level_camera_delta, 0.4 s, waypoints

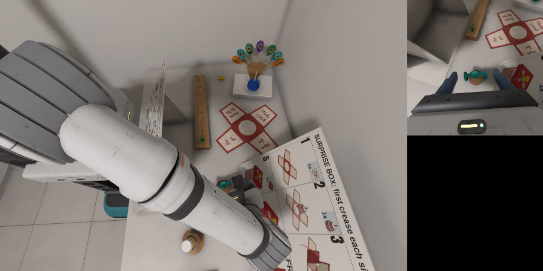R 24 555 101, -25 76 60, 92 0 38, 85. Camera 636, -7 90 44, 100 7 0

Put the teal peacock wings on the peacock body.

R496535508500501500500
